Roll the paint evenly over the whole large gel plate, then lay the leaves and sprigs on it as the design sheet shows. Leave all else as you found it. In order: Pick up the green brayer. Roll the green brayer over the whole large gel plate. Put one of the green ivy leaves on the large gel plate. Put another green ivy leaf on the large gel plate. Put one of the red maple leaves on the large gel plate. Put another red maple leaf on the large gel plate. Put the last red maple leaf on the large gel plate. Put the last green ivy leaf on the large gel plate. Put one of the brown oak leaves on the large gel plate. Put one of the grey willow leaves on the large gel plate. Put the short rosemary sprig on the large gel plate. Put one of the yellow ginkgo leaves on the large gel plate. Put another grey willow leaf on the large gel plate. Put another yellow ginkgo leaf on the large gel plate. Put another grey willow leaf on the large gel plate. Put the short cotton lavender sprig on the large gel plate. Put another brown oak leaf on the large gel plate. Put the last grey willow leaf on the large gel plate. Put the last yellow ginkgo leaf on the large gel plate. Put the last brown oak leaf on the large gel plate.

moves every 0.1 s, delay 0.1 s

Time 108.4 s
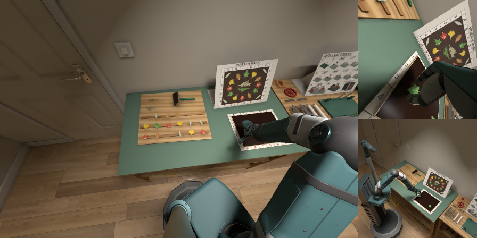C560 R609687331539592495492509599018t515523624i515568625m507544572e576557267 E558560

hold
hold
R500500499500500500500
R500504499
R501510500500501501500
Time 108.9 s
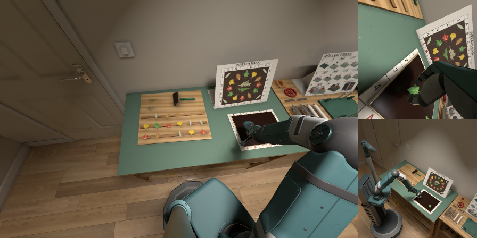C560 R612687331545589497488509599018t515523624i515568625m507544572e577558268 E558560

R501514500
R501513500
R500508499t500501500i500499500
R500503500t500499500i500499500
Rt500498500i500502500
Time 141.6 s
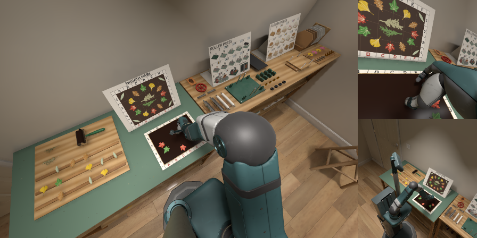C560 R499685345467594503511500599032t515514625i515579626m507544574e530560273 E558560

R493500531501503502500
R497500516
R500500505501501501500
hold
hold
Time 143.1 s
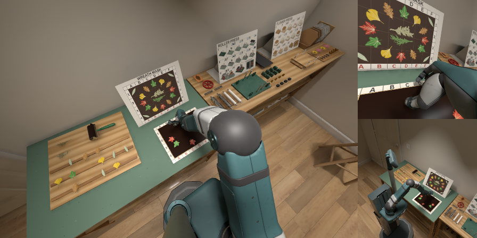C560 R497685353465593505514500599032t515514625i515580626m507544574e531563277 E558560

B444500500
B439500500
B435500500
B432500500
B430500500
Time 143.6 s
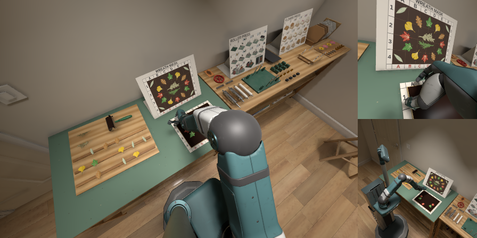C560 R497685353465593505514500599032t515514625i515580626m507544574e529563276 E558560

B427500500
B425500500
B425500500
B425500501
B425500501
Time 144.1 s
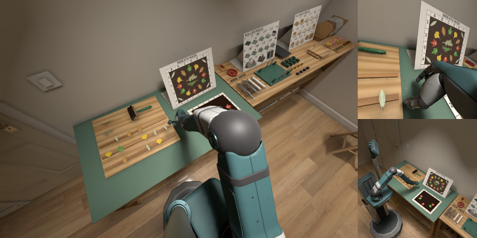C560 R497685353465593505514500599032t515514625i515580626m507544574e533563278 E558560

B425500500
B427500500
B428500500
B432500500
B435500500
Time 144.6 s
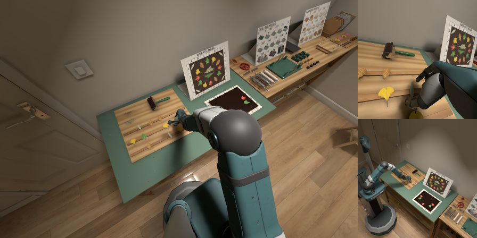C560 R497685353465593505514500599032t515514625i515580626m507544574e530563276 E558560

B439500500
B443500500
B447500500
B452500500
B458500500
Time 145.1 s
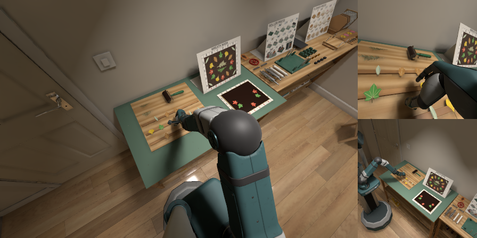C560 R497685353465593505514500599032t515514625i515580626m507544574e530563276 E558560

B464500500
B470500500
B476500500
B483500501
B490500501
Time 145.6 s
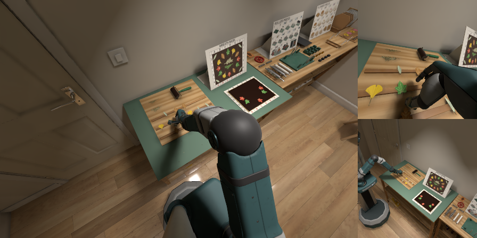C560 R497685353465593505514500599032t515514625i515580626m507544574e530563277 E558560

hold
hold
R499500501
R490503504500500501500
R481508507500500502500
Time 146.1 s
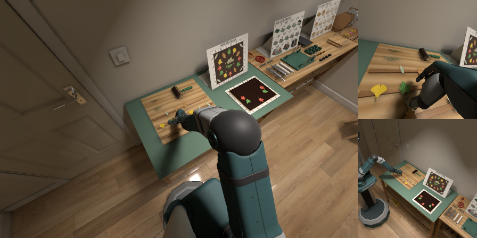C560 R496686354464593505514500599032t515514625i515580626m507544574e528564277 E558560

R482515507500500502500
R488519504501500502500
R495517501
R498512500t500505500i500495500
R500506500500500500500
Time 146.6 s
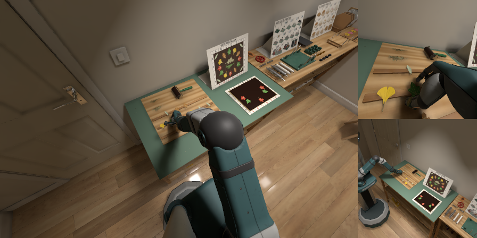C560 R490693356462592505513500599032t515514625i515579626m507544574e525571280 E558560

Rt500505500i500494500
Rt500505500i500494500
Rt500505500i500494500
R500500500i500494500
Rt500505500i500494500
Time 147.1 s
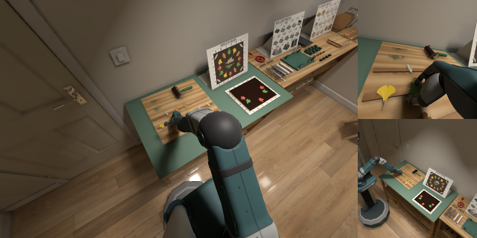C560 R490694356462592505513500599020t515522625i515570626m507544574e525572281 E558560

Rt500505500i500494500
Rt500502499i501497499
Rm500500499
Rm500500498
Ri500499500
hold
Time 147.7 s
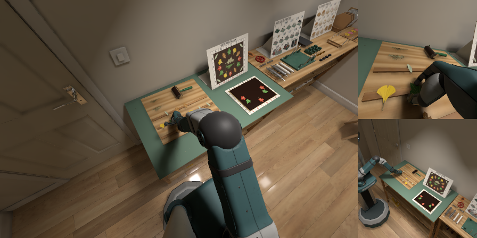C560 R490694356462592505513500599018t515522624i516568625m507544573e525572281 E558560

hold
R503488501
R509478504500502500500
R527479514500505499500
R545488524499507498500
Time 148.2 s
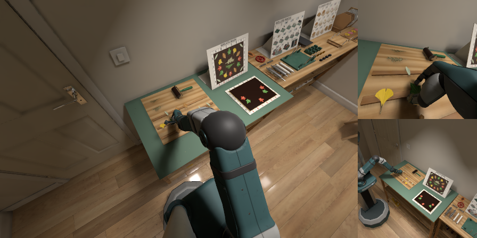C560 R492690357462592506515500599018t515523624i516568626m507544572e527569279 E558560

R555495531499509498500
R557497532500509498500
R559498532500509498500
R560499532500509498500
R560499532499509498500
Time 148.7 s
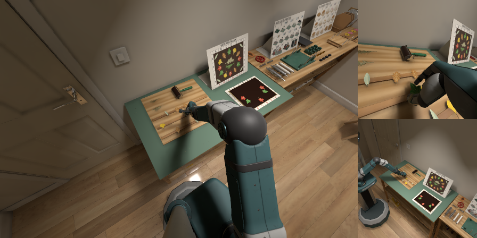C560 R518686372466593510529500596018t515523624i516568626m507544572e539570283 E558560

R560500532499508498500
R560501532500508498500
R560502531500508498500
R559502531500507498500
R556502529500506498500
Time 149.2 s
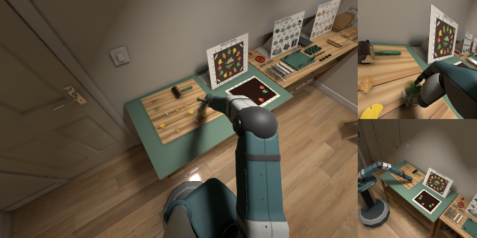C560 R549686388471595514543501590018t515523624i516568626m507544572e552578288 E558560

R546502524500505499500
R533501517500504499500
R518500509
hold
R502500500
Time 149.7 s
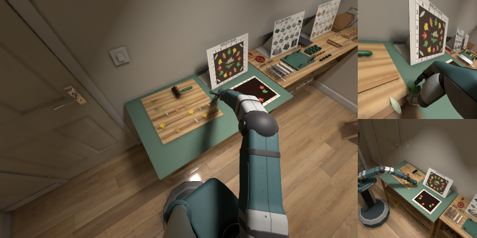C560 R569687399474595515550501586018t515523624i516568626m507544572e561589292 E558560

hold
hold
B505500500
B516500499
B529500499
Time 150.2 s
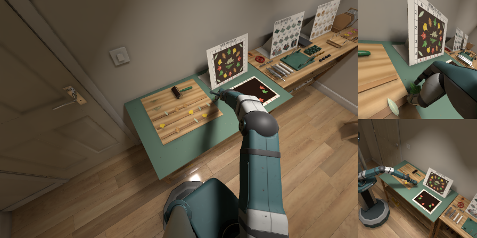C560 R570687400474595515550500586018t515523624i516568626m507544572e562589293 E558560

B541500499
B550500498
B557500498
B563500498
B567500498
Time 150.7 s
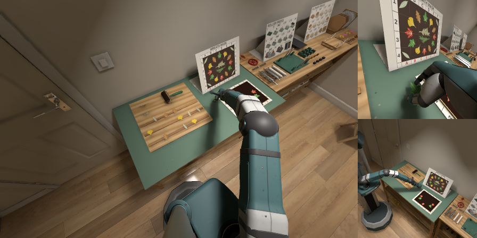C560 R570687399474595515550500586018t515523624i516568626m507544572e561589292 E558560

B568500497
B566500497
B563500497
B557500498
B549500498
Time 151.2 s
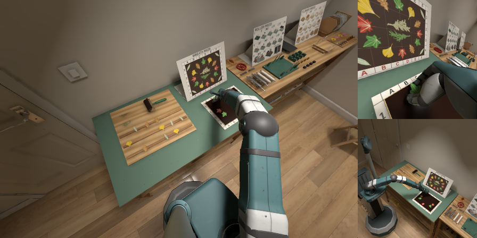C560 R569688399474595515550500586018t515523624i516568626m507544572e561589292 E558560

B539500499
B528500499
B516500500
hold
hold
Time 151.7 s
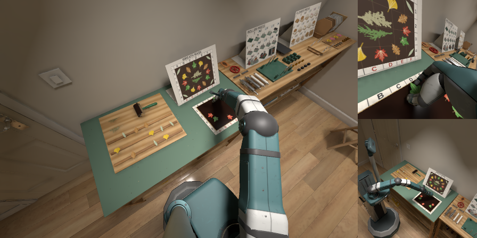C560 R569688399474595515550500586018t515523624i516568626m507544572e560589292 E558560

hold
hold
hold
hold
R500506503
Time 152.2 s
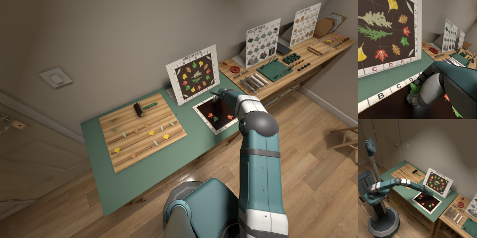C560 R569687399474595515550500586018t515523624i516568626m507544572e561589292 E558560

R501512506500499499500
R501514505
R501510502t500501500
R500505500500500500500i500499500
Rt500499500i500501500
